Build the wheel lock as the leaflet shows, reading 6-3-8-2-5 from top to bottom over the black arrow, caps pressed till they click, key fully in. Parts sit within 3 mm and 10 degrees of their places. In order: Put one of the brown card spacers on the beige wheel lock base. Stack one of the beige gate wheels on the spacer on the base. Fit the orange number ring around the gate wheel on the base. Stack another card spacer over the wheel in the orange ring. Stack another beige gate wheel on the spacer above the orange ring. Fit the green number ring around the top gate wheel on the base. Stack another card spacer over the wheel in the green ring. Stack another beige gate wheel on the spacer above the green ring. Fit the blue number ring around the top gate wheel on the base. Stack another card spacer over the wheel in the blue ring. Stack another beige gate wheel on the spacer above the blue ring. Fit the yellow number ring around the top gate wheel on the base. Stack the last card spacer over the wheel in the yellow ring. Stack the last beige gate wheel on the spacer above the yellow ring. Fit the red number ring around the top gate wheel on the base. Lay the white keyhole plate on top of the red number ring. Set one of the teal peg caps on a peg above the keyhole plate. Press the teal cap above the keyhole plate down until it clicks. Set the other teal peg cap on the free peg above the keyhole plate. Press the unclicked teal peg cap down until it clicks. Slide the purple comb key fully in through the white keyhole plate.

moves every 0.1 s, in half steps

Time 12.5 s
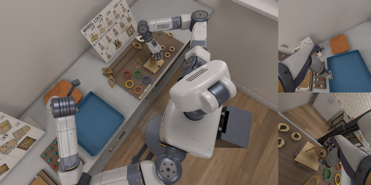C571 R518730398494599489580499440049t515515624i521578625m504579626r488573622l473576609e578673416 L404674294500600500593500464096t515512623i521394624m504394625r487393622l472396602e435661210

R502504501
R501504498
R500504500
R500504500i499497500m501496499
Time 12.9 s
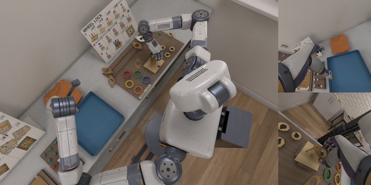C571 R518730398493599489580499440049t515515624i521578625m504579626r488573622l473576609e578672416 L404674294500600500593500464096t515512623i521394624m504394625r487393622l472396602e435661210

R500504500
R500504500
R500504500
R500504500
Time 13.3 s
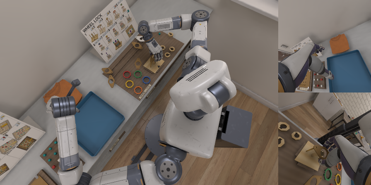C571 R518731398493599489580499440049t515515624i520579625m504579626r488573622l473576609e578673415 L404674294500600500593500464096t515512623i521394624m504394625r487393622l472396602e435661210

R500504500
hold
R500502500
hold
